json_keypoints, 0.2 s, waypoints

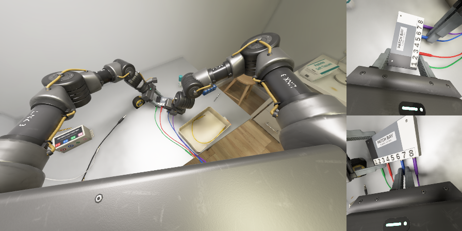R 511 -40 21, 36 31 -88, -24 -88 -41, 6. L 594 11 21, -16 -59 -79, -96 28 -1, 70. Base. Head -8 58. Camera 117 -9 608, 52 -7 -85, -14 -99 0
{"right": {"points": [467.2, -76.4, 126.1, 513.9, -27.9, 25.9, 507.4, -51.1, 15.1]}, "left": {"points": [613.2, 81.7, 116.5, 550.4, 23.6, 21.2, 636.6, -1.3, 21.8]}, "base": [0.0, 0.0, 0.000], "head": [-0.138, 1.020]}

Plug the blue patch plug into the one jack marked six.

{"right": {"points": [467.5, -76.3, 125.8, 513.6, -30.5, 24.4, 508.7, -48.1, 16.3]}, "left": {"points": [612.0, 81.2, 110.0, 554.1, 22.3, 14.3, 630.8, 0.4, 14.6]}, "base": [0.1, 0.0, 0.000], "head": [-0.137, 1.020]}
